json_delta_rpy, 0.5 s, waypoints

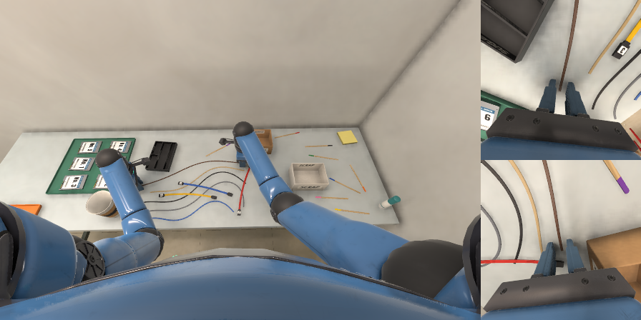R 554 -3 812, 0 0 -100, 100 -6 0, 24. L 428 449 812, 0 0 -100, -92 -38 0, 22. Base. Camera 97 1 1596, 51 1 -86, 2 -100 0

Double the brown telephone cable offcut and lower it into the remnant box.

{"right": {"position": {"x": 0.4, "y": -0.1, "z": -0.9}, "rotation": {"roll": 0.0, "pitch": 0.1, "yaw": 0.0}, "grip": 0.00}, "left": {"position": {"x": -0.2, "y": -0.2, "z": 0.0}, "rotation": {"roll": -0.1, "pitch": 0.1, "yaw": 0.5}, "grip": 0.00}, "base": {"forward": 0.2, "left": -0.4, "turn_left": 0.0}}
